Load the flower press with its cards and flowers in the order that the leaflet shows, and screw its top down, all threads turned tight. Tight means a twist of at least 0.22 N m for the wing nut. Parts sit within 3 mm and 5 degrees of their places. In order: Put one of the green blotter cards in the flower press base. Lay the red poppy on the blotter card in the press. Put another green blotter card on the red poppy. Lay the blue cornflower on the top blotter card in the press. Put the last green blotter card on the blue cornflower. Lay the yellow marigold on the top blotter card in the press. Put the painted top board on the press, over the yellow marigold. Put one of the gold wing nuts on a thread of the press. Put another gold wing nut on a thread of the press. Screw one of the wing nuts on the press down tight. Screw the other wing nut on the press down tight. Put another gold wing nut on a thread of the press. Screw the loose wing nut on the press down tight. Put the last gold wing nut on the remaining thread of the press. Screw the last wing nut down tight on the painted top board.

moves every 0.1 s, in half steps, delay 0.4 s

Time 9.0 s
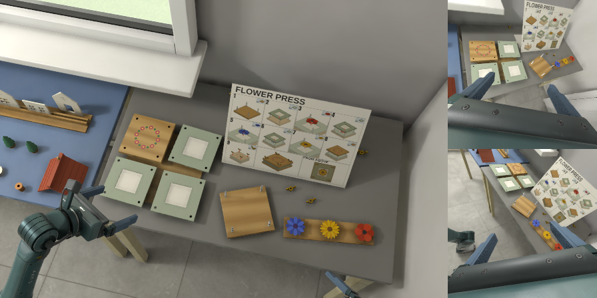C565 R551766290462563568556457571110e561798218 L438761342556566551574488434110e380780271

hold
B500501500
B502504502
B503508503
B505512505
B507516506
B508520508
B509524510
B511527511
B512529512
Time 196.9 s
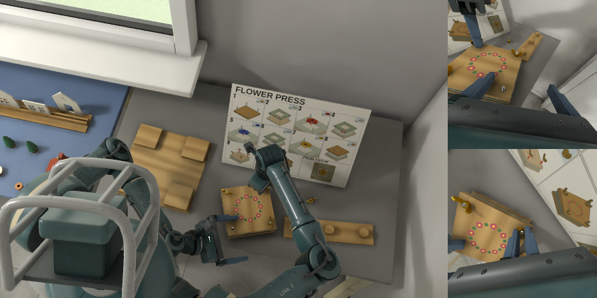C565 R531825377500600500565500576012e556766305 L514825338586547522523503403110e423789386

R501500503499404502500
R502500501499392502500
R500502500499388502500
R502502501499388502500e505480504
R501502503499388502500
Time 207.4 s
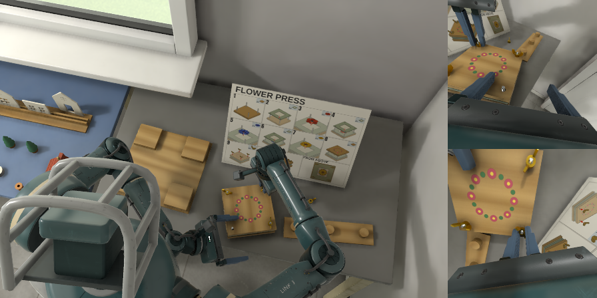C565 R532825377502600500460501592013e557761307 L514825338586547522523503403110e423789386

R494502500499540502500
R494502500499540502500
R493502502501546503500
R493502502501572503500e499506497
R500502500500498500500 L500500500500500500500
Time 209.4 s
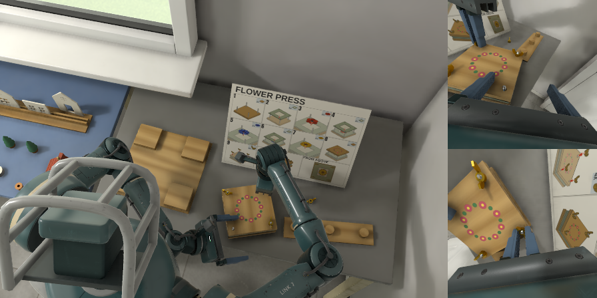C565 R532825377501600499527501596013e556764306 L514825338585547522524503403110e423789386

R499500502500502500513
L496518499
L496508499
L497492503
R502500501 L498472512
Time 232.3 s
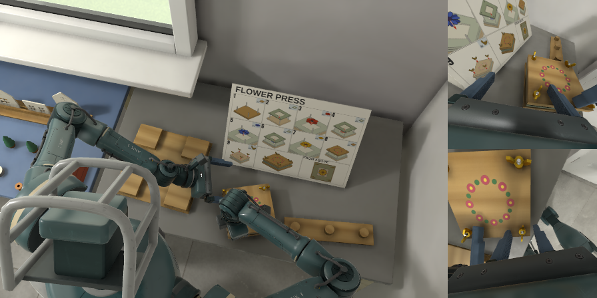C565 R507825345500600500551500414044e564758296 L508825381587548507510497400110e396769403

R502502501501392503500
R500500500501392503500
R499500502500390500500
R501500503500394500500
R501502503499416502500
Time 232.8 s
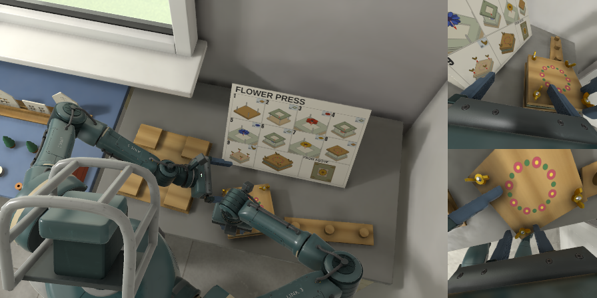C565 R508825345500600500600500495044e565752298 L508825381587548507510497400110e396769403

R502502501499444502465e500482506
R500500500500488500500
R500500500500530500500
R500500500500570500500
R502502501500596500500
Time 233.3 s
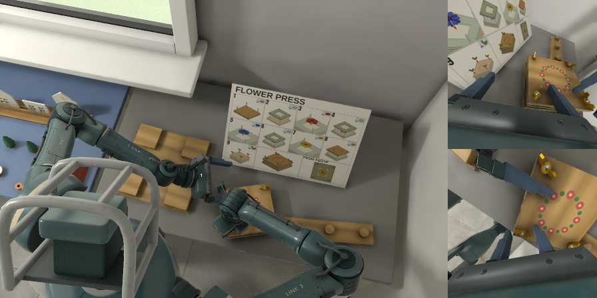C565 R508825345500600500574500567044e565749300 L508825381587548507510497400110e396769403

R500502500500608500500
R500502500498610499500
R500502500498610499500
R500502500498610499500
R500502500499610497500
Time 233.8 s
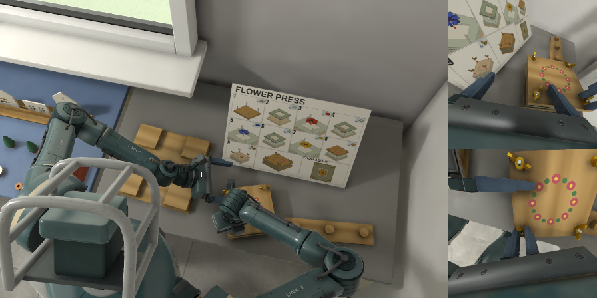C565 R508825345500600500597500524012e565750299 L508825381587548507510497400110e396769403

R500502500499610497500
R500502500500608500500
R500502500500608500500e498516493
R500502500498610499500
R499502502498610499500
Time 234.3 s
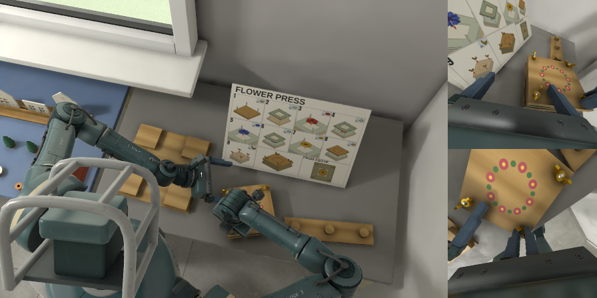C565 R508825345500600500572500431012e564756297 L508825381587548507510497400110e396769403

R499502502498610499500
R499502502498610499500
R499502502500608500500
R499502502501608498500
R499502502499610497500
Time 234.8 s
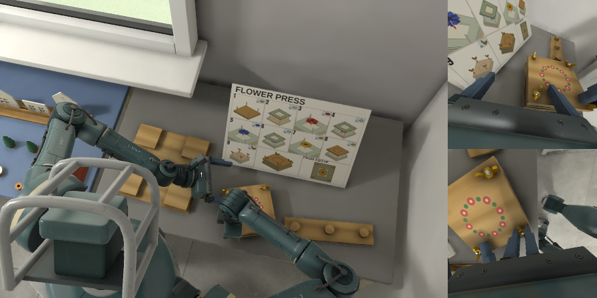C565 R508825345500600500471500404012e563763294 L508825381587548507510497400110e396769403

R499502502498610499500
R501502503500610500500e492522491
R501504503500610500500
R501504503501608498500
R501504503501608498500
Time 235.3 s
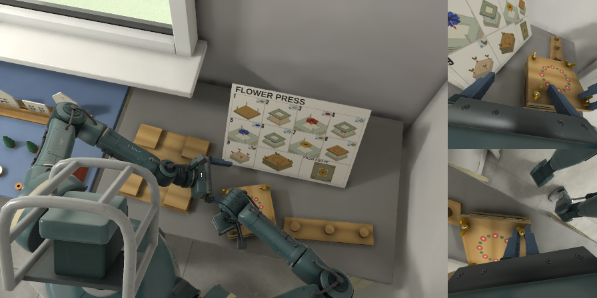C565 R508825345500600500407500463012e562769292 L508825381587548507510497400110e396769403

R502504501501610498500
R502504501500610500500
R502504501500610500500e484526491
R502504501501610498500
R502504501499610497500
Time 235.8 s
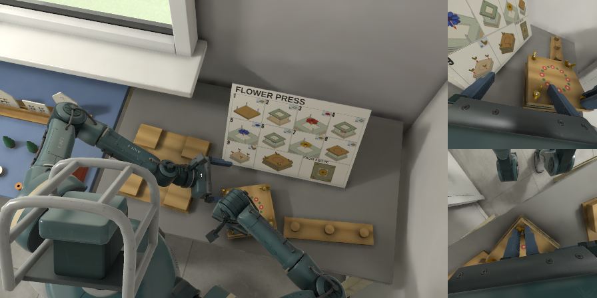C565 R507825345500600500425500566012e558777289 L508825381587548507510497400110e396769403

R502504501498606499500
R502504501500584500500
R502504501501560498500
R502504501500532500507
R502504501500512500500
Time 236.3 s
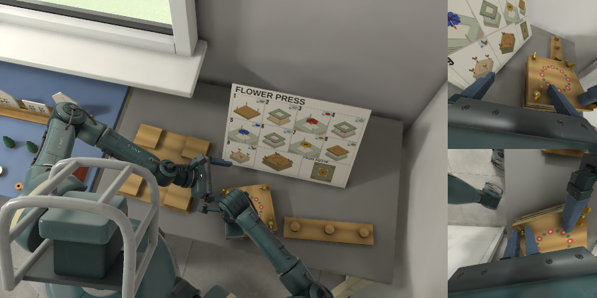C565 R507825345500600500504500600012e554783287 L508825381587548507510497400110e396769403

hold
hold
hold
hold
R502504501498480499532e509488505
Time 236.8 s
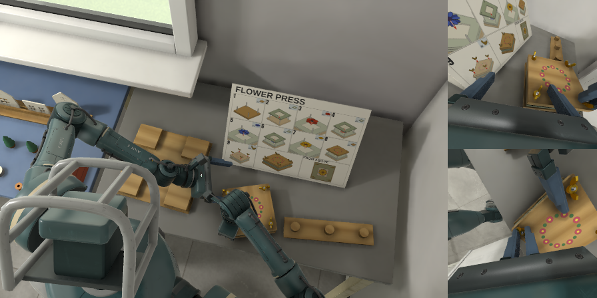C565 R507825345499600500540500592012e551788285 L508825381587548507510497400110e396769403

R502504501498454499500
R502502501500424500500
R499500502501402503500
R501500503499392502500
R502500501500390500500e522466511
R500500500499388502500
R500500500499388502500
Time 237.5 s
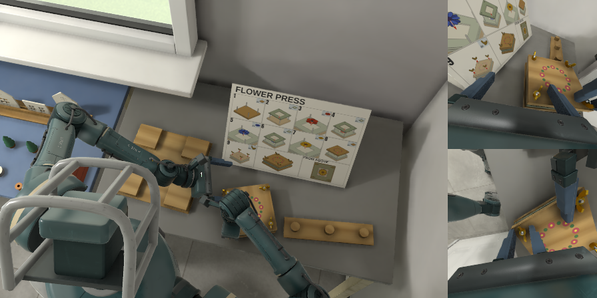C565 R508825345500600500511500599033e553785286 L508825381587548507510497400110e396769403

R501500503499388502500
R501500503499388502500
R502502501499390502500e515468511
R500502500499390502500
R499500502501388503500
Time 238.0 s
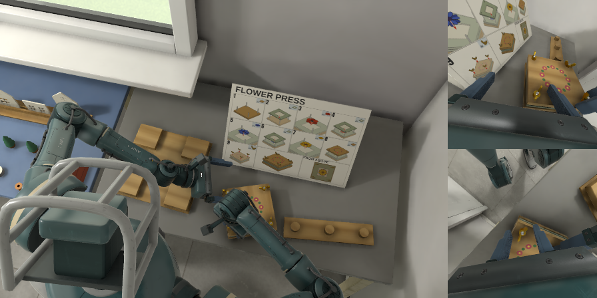C565 R507825345500600500416500554044e559775289 L508825381587548507510497400110e396769403

R499500502501392503500
R502500501500414500500
R500500500500442500465
R500500500500488500500
R502500501500532500500
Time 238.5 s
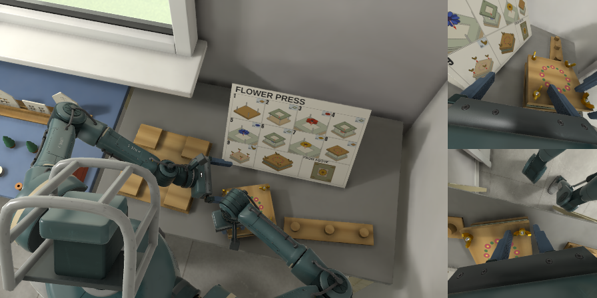C565 R507825345500600500406500466044e562769292 L508825381587548507510497400110e396769403

R502502501500572500500e495512496
R502502501498598499500
R502502501498610499500
R502502501500610500500
R500502500500584500500
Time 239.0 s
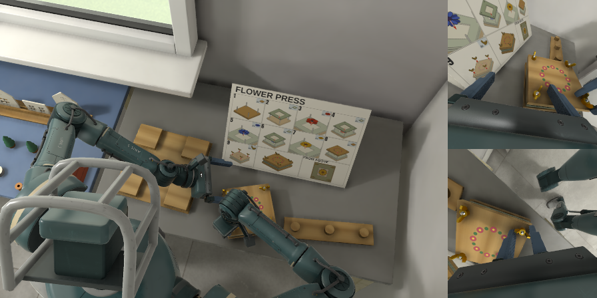C565 R507825345500600500418500442026e562768292 L508825381587548507510497400110e396769403

R500502500500556500500
R500502500499542502506
R500502500499540502500
R500502500499540502500
R498502499500540500500
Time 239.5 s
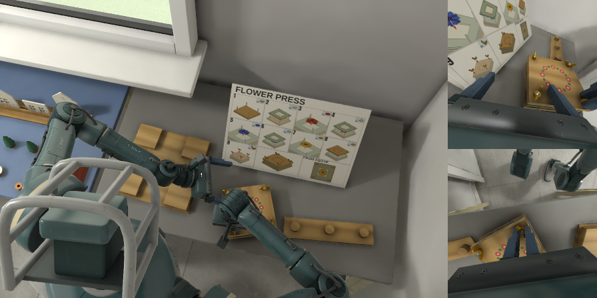C565 R508825345501600501403500523013e560774290 L508825381587548507510497400110e396769403

R498502499500540500500e496506499
R500502500499540502500
R502502501499540502500
R502504501499540502500
R500504500500540500500
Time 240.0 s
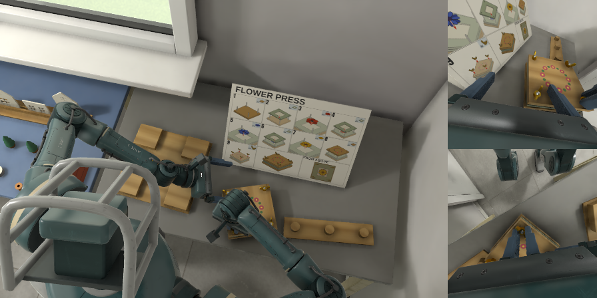C565 R508825345501600501414500551013e559776289 L508825381587548507510497400110e396769403

R500504500500540500500
R502500501499488502500 L502502501500500500500
hold
hold
L500500500
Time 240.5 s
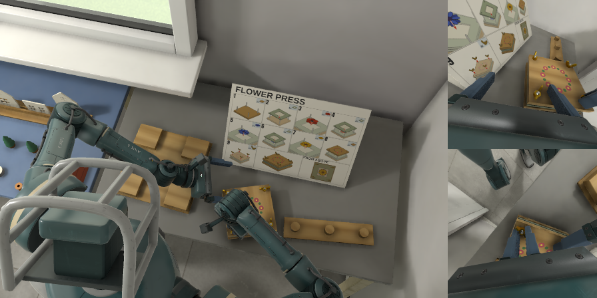C565 R508825345501600500439500579013e557779288 L508825381587548507510497400110e396769403

R499500502
L497504501503500503500
R499500502500502500500 L497510503505500504500
R499500502500508500500 L497514503507500504500
R499500502501520498500 L495518503
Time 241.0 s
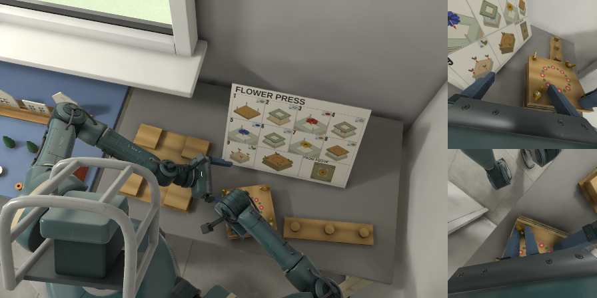C565 R508825345500600500432500574012e558778288 L508825381587548507510497401110e396769403

R499500502502530501500 L495522503
R499500502502538501500
R499500502502534501500
hold
hold
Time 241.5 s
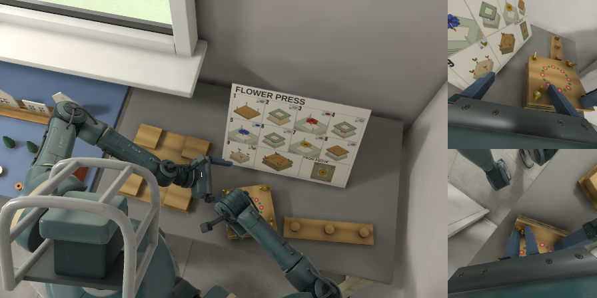C565 R508825345500600500437501578012e557778289 L508825381587548508509499400110e396768403

hold
hold
R501500503500502500513 L495512503
L494502505
L492482504
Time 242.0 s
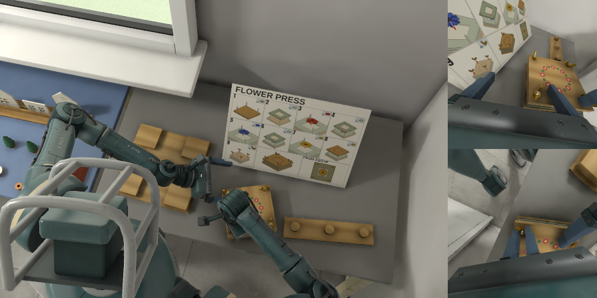C565 R508825345500600500453500588013e557780288 L508825381588548507509498400110e396769403

R501498498 L488460505
R501494498 L470448507
R500488500 L448452513
R502476501 L431458518
R507464498e513478504 L427464519
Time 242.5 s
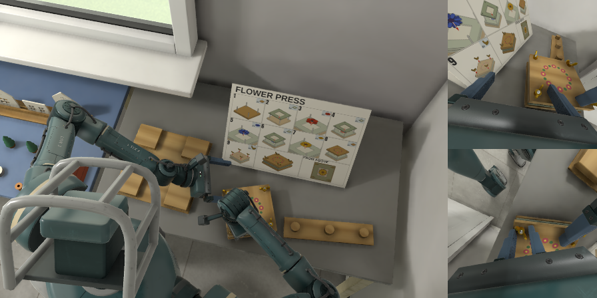C565 R508825345500600500454500589026e556780288 L506824381586550508510499400110e396767404

R525452493e531454495 L441476515
R545446489e536446484 L463486509
R561448486e536452465 L484494503
R566456483e530462457
R555468486 L500500500
